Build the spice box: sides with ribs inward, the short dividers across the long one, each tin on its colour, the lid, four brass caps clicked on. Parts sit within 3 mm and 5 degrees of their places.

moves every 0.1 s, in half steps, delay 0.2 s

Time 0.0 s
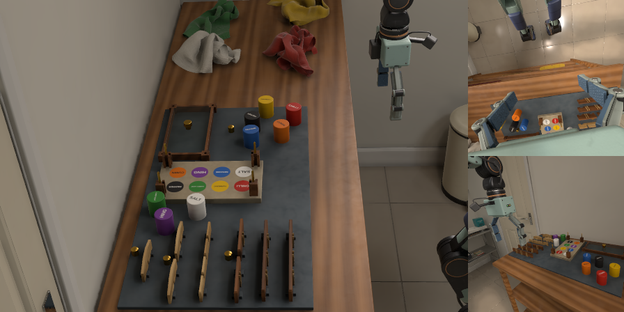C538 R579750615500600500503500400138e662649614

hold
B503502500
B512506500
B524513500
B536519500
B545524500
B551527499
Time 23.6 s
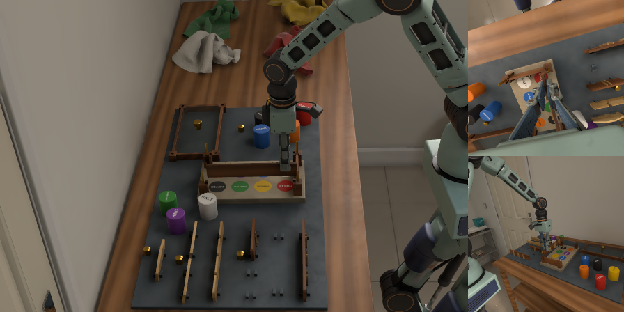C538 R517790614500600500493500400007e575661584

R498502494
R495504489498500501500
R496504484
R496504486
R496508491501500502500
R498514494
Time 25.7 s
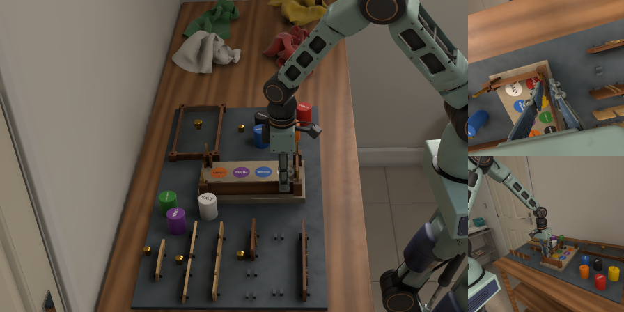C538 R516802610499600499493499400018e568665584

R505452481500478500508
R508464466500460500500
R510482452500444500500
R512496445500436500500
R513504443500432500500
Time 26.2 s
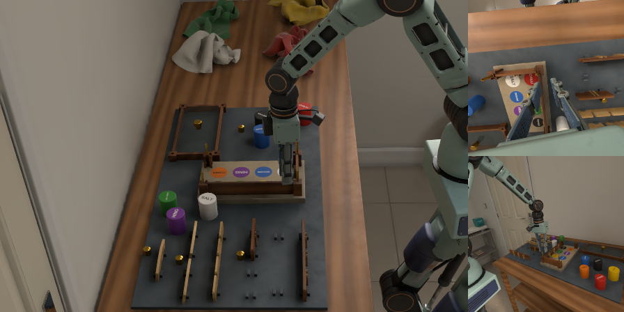C538 R517792604499600499521499402026e577660582

R514508444500432500500
R512510445500434500500
R512510445500434500500
R513510443500432500500
R511510443500434500500
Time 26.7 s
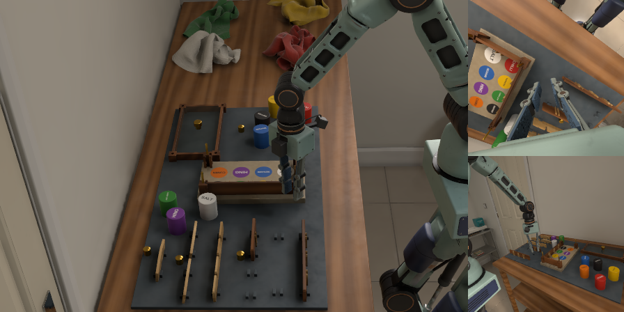C538 R521794588500600500575500434026e580658581

R514512444499434498500
R510512452500442500500
R509512459500452500500
R506512474500470500500
R503512486499482498500
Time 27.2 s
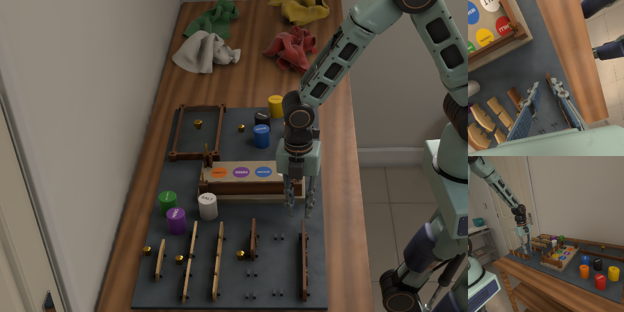C538 R523797576500600500598500481026e580659579

R502508495
R499504498498498501500
hold
hold
hold
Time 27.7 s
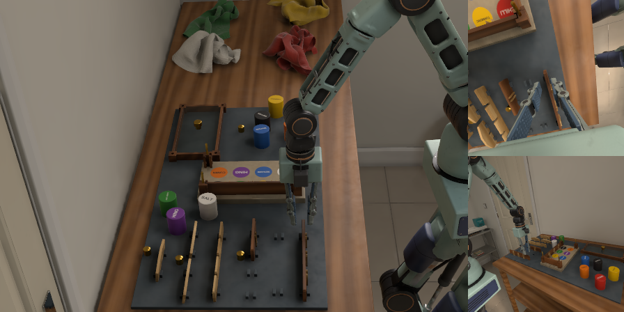C538 R524799573500600499600500493026e578659579

R504506498
R505514496
R504526494
R502534495499500503500
R501532497
R500522500
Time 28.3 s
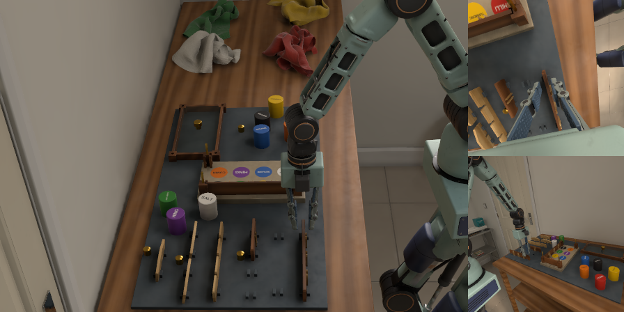C538 R525804572499600499600500493026e575661578

R500512500
hold
hold
R500498500500500500474
hold
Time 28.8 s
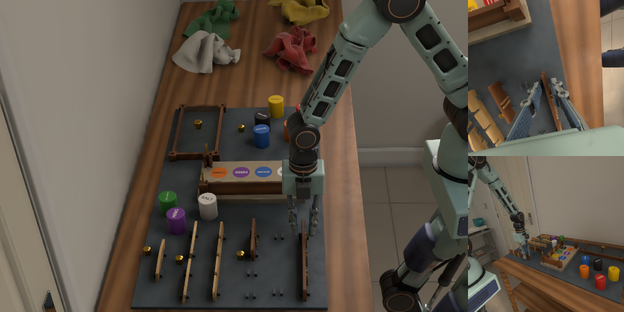C538 R525807572499600499600501493026e573663578

hold
hold
hold
hold
hold
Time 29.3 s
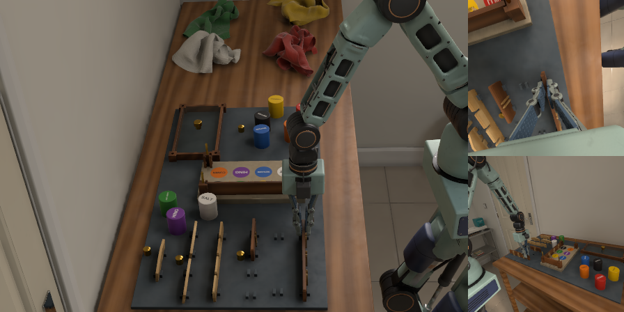C538 R525807572499600499600501493007e573663578

hold
R500488500
R500472500
R500446504500504500500
R497424514500510500500
R497416534500524500500
R495418556499538498500
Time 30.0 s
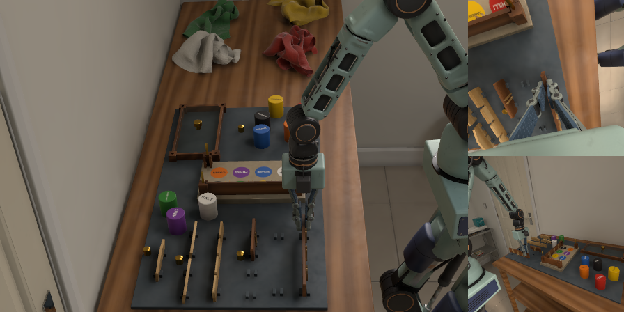C538 R525799572499600499600501491007e581658579

R493434577499552498500
R489454589499564498500
R489476593500566500500
R489488598502568499500
R489498598502568499500
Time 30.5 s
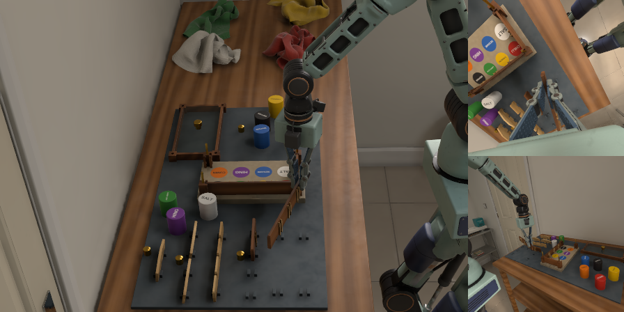C538 R523781591499600499586500448007e591654584

R491504597502568499500e473510509
R491506597503568501500
R490508595501566502500
R490516595500566500500
R490524591500564500500
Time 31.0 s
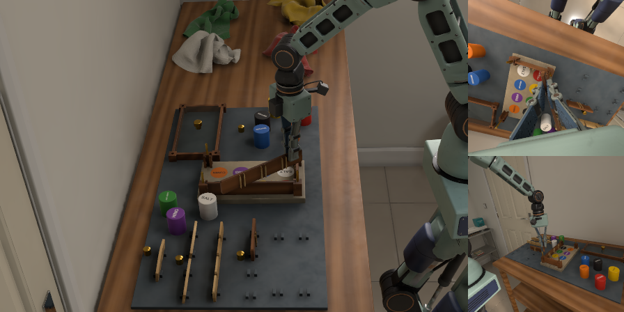C538 R520781617499600500538500407007e583657589

R492532568503548501500
R495536545503530501500
R498528522503514501500
R499516507501506502500
hold
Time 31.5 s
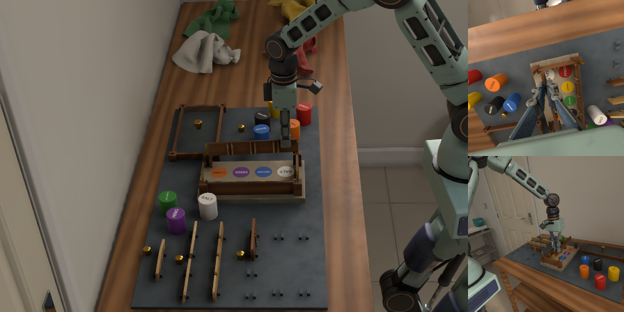C538 R518789636500600501494501400007e573663594

hold
hold
R500500500
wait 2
R500502504
R498504512
R497506519
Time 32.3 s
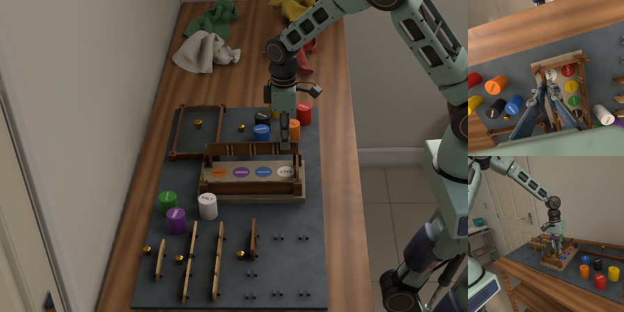C538 R518790636499600501493501400007e572663594

R497504519
R497506514
R499510509
R500518504
R501526502
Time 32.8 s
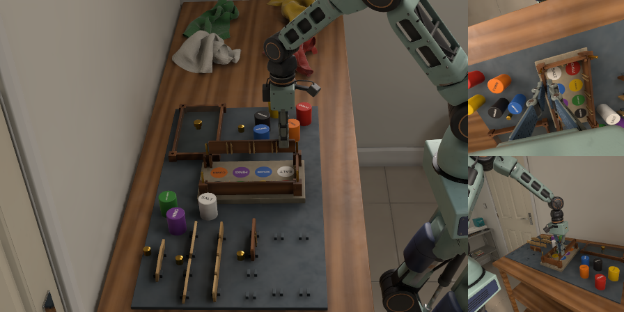C538 R518792640499600501493501400007e570665596

R500536500
R500544500
R500536500
R500522500500498500511
R500508500
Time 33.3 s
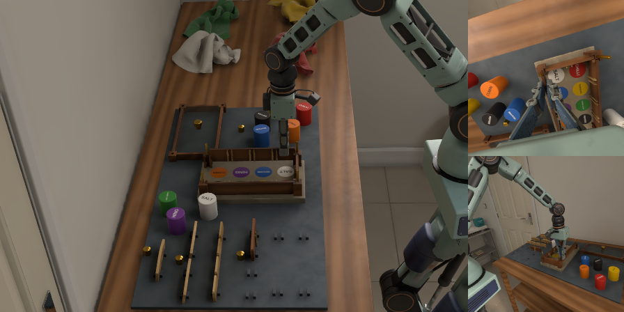C538 R518801641499600501493501400007e565669599

R500502500
hold
hold
hold
R500488500
R499472498
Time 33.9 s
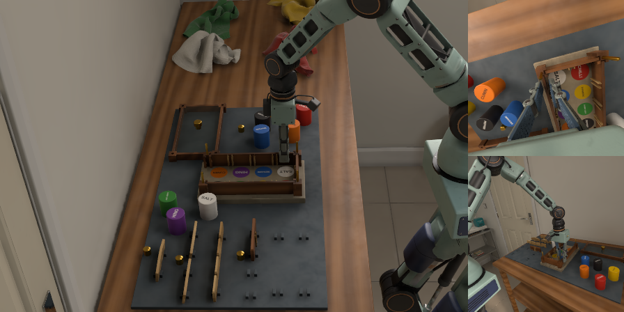C538 R518803641499600501494501400018e565670599

R496456491500494500500
R490448476500484500508
R482460447500464500500
R471478421499444498500
R468496407499434498500
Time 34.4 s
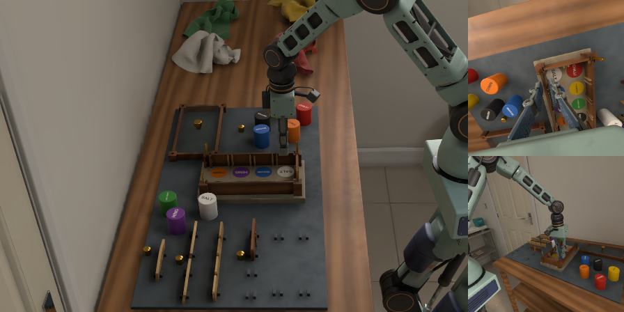C538 R516793637498600501502501400024e571665595

R464506402500432500500
R464510402500432500500e490504470
R464512402499432498500
R464512402499432498500
R465512402500432500500
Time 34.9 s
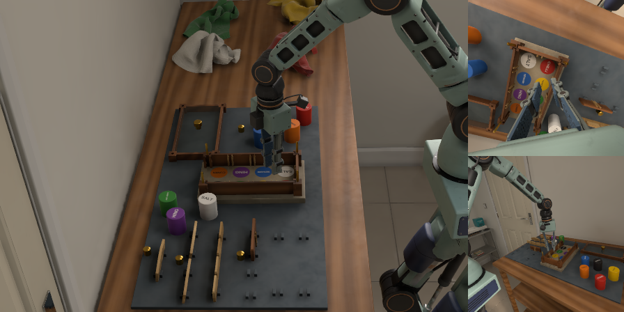C538 R507793612499600500560501420026e569665588

R465510402498432501500
R466510404498434501500
R468512414500440500500
R473512429500450500500
R482514451498466501500
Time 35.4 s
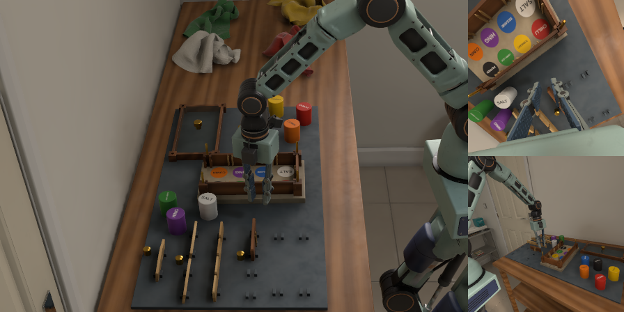C538 R498796588500600500594500465026e565668583

R490512476498482501500
R496508491
R498504496500498500500
hold
hold
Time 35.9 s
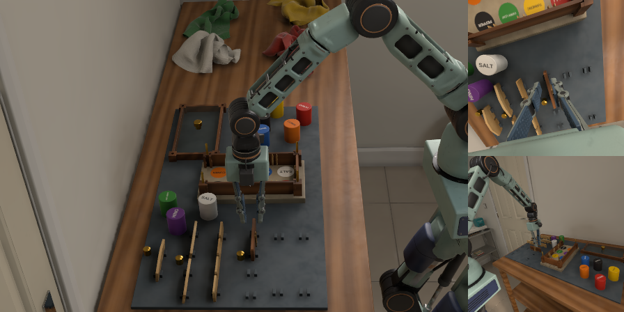C538 R494799576500600500600500493026e561671581

hold
hold
R501506497
R505514496498500501500
R504526494
R503534497
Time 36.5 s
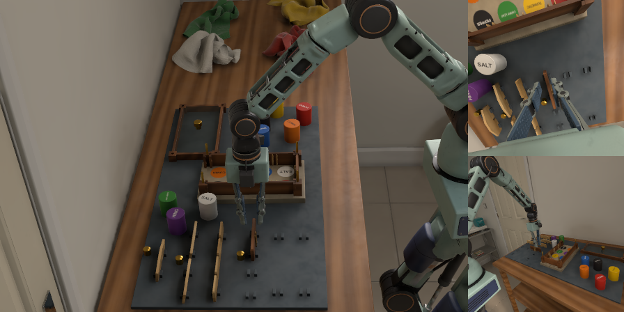C538 R495801575500600500600500493026e561672581

R501532497
R502522499
hold
hold
R500500500
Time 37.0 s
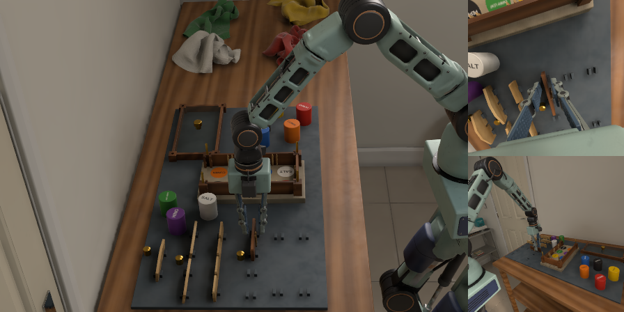C538 R495807575500600499600500493026e558675580

R500500500500502500474
hold
hold
hold
hold
hold
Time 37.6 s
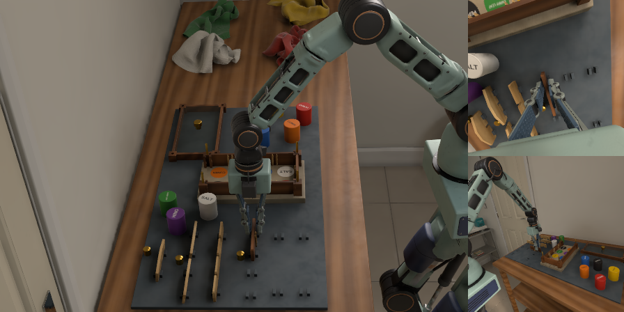C538 R495807575500600499600500492008e558675580

hold
hold
R500488500
R499472503
R494452516
R486442534
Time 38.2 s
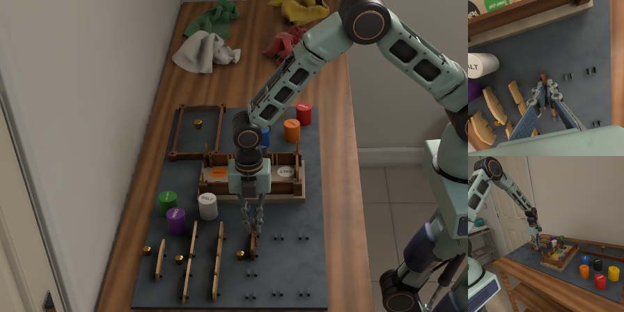C538 R495805575500600499600500492007e559673580

R473444561
R464454580
R461468592
R459478595
R459486595e480524534
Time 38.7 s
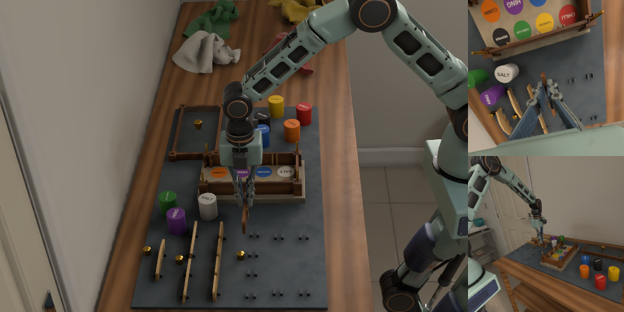C538 R489792589500600499600500492007e561672589

R459490595e477528533
R458490596
R458490598
R458494596
R461496588
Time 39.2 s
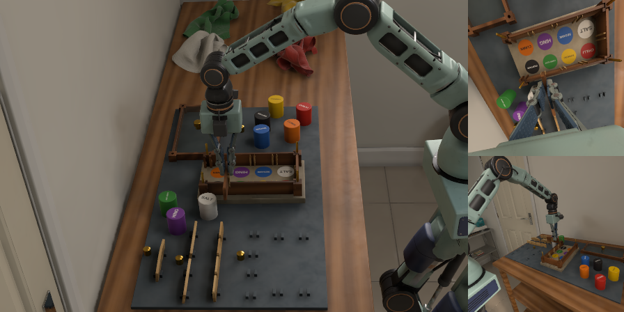C538 R478788615500600499600500492007e554680600

R467504572
R478512550
R489514526
R495510509
R498504501
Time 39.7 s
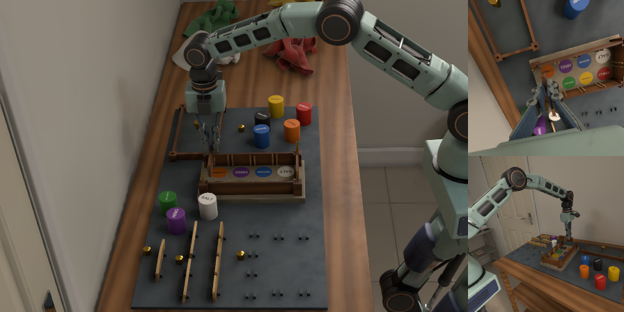C538 R469789635500600499600500492007e548691608

R500502500
hold
hold
hold
R494502500500498500500
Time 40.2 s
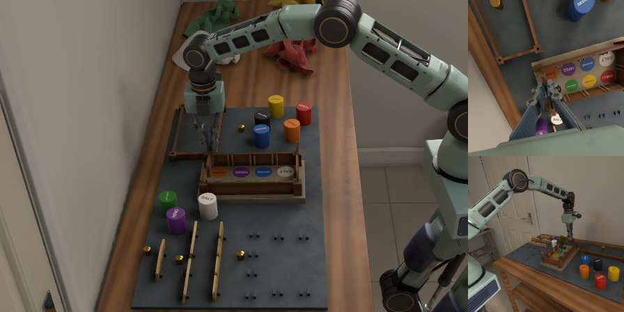C538 R469790635500600499600500492007e548691608

R489506500
R485508500
R483506501501500502500
R487508501
R494514500
R497520499
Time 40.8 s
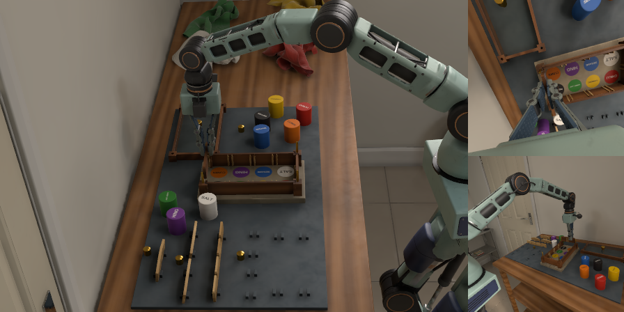C538 R466791635499600500600501493007e546695609

R497528499
R500538500
R500542500
R500532500
R500520500500500500511
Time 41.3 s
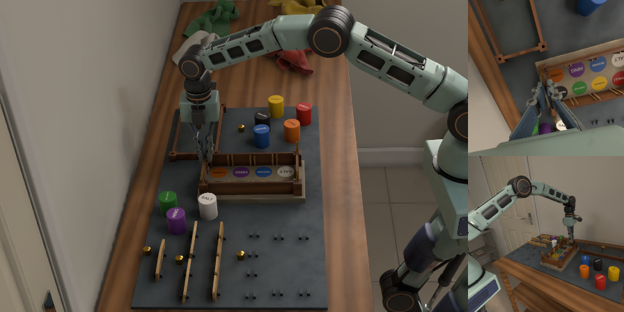C538 R465799635499600500600501493007e544699609

R500510500
hold
hold
hold
hold
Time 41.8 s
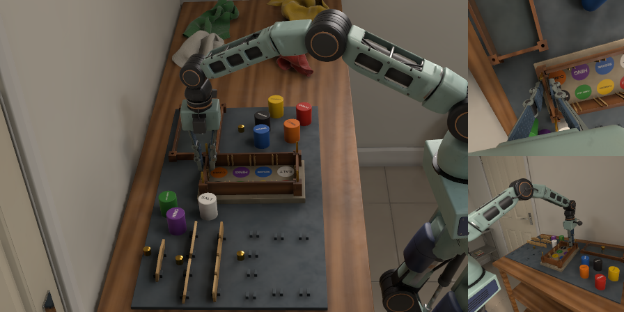C538 R465803635499600500600501493018e543700609

hold
R500488500
R500472500
R502450495
R503436486500500500506
R506436458
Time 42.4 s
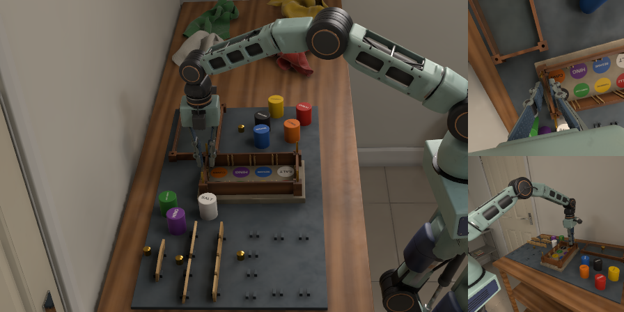C538 R465799635499600500600501493018e544699609

R510446431
R514468410
R515486401
R517500395
R517508395
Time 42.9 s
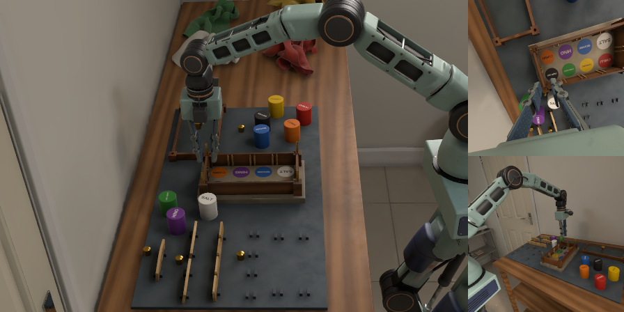C538 R468786619499600500600501493024e549687602

R517514395e507482445
R516520398
R515526401
R515534407
R512544424
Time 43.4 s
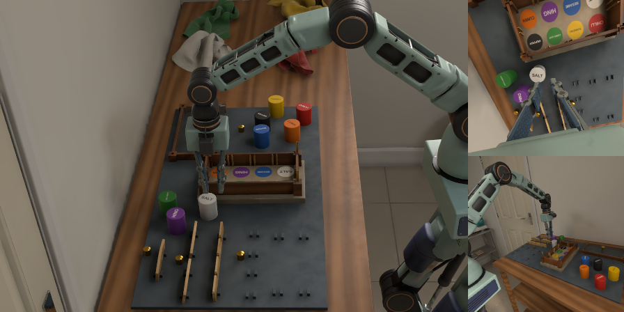C538 R473790588499600500600501493024e552680585

R508548447
R505540470
R500524489
R501512497
R500504500
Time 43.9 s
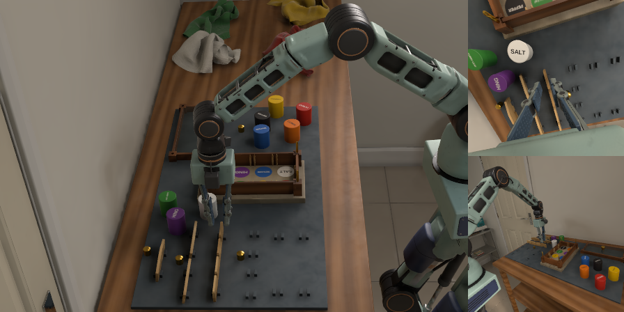C538 R475800575499600500600501493024e550683580

R500500500
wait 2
R502514499
R503528501
R502534499499502498500
R500532500
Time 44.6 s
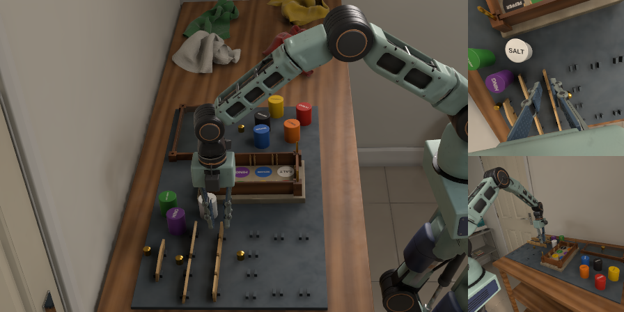C538 R475803575499600500600501493024e549685580

R500522500500500500500
R500510500
hold
hold
R500500500500500500476
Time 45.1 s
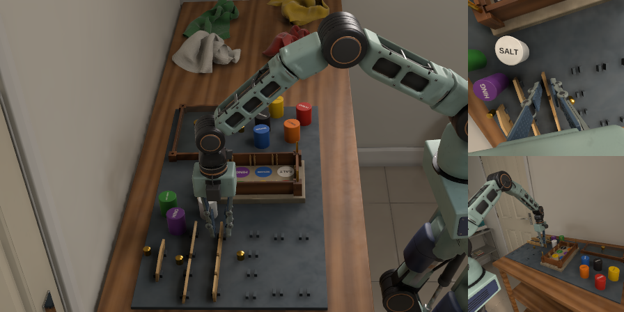C538 R475809575500600499600500492024e547687580

hold
hold
hold
hold
hold
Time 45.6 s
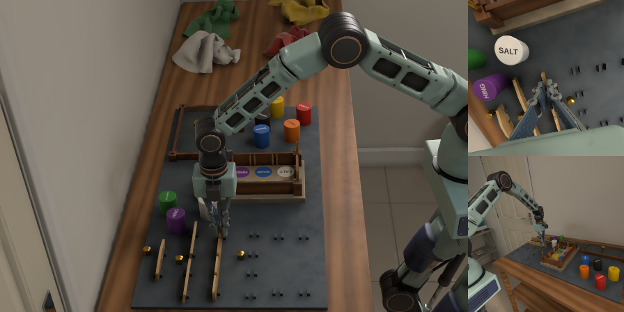C538 R475809575500600499600500493005e547687580

hold
hold
R500488500
R502472504500502500500
R509452511500510500500
R522436526500522500500
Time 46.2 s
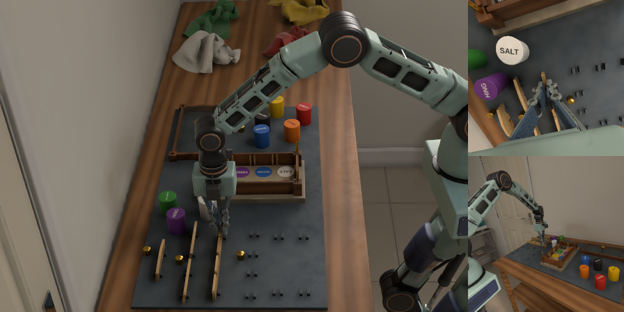C538 R475806575500600499600500492005e548686580

R537432543500540500500
R552440558500554500500
R559450569499562498500
R562458572499564498500
R562466572499566498500
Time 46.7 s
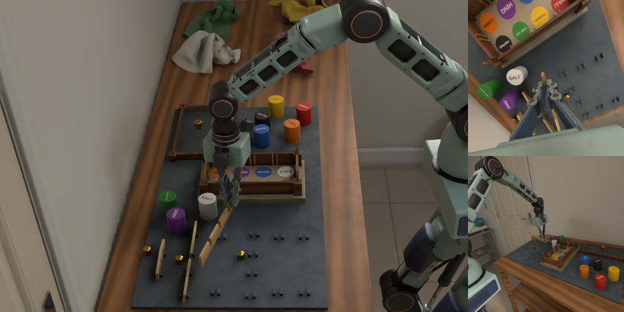C538 R484791586499600500591501460005e558674582

R563470573499568498500
R563476573501568497500
R562480572501566497500
R562486572502566499500
R562496570500564500500e526484504
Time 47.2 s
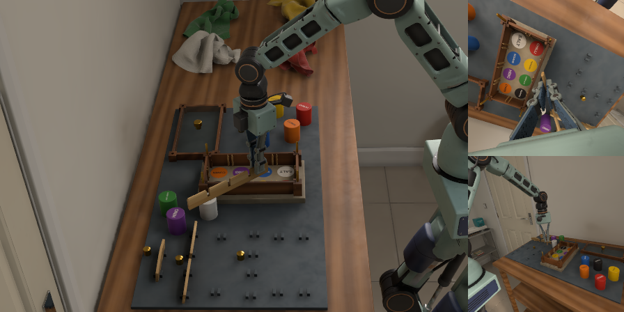C538 R503782608499600500545500411005e573662586

R557516565500560500500
R547534556499552498500
R534544540501536497500
R518544523502520499500
R505530507
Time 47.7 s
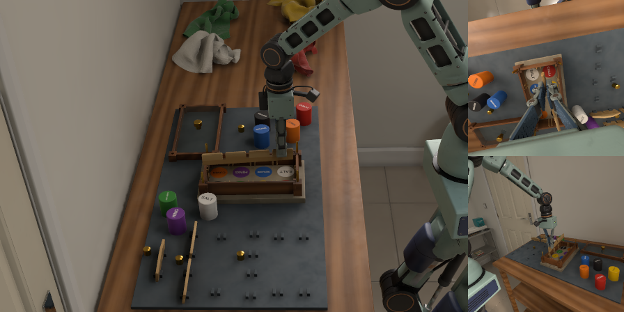C538 R517787624500600499496499400005e575661589

R500518500
hold
hold
R500500500
hold
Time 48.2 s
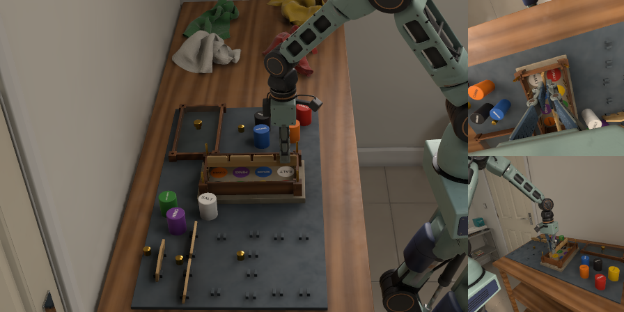C538 R517792624499600500493500400005e573662589

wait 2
R497504503
R497508508
R497510508
R497514503
R498520501
R500528500
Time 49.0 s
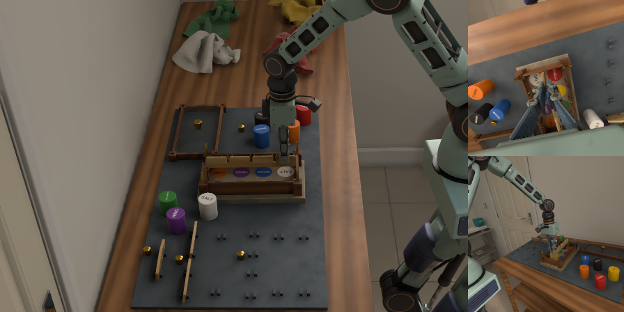C538 R517794626499600500493500400005e572663590

R500534500
R500540500
R500530500
R500518500500500500510
R500506500
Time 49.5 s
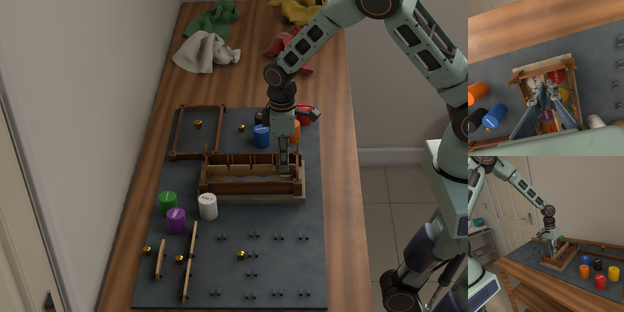C538 R517803626500600500493500400005e566668592

hold
R500502500
hold
hold
hold
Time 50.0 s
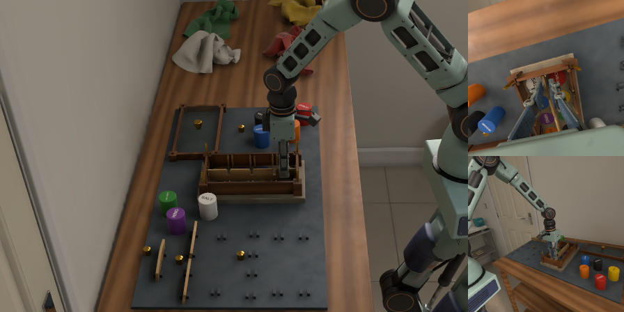C538 R517804626499600500493500400016e565668592

R500486500
R499470498
R494454490500504500500
R486448478501512502517
R467458453501526502500
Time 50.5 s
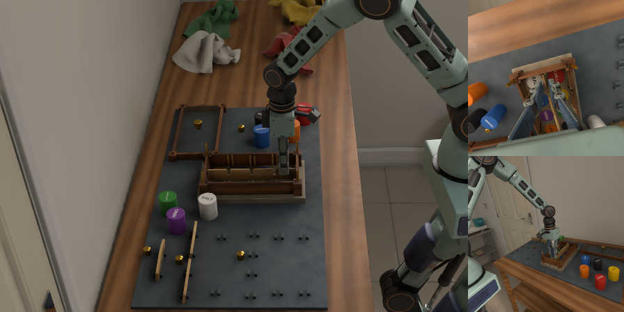C538 R516798625499600500492500400016e568666591

R449476430500538504500
R439492415500544504500
R437502411498546505500
R436506410499548507500
R437506411499548507500
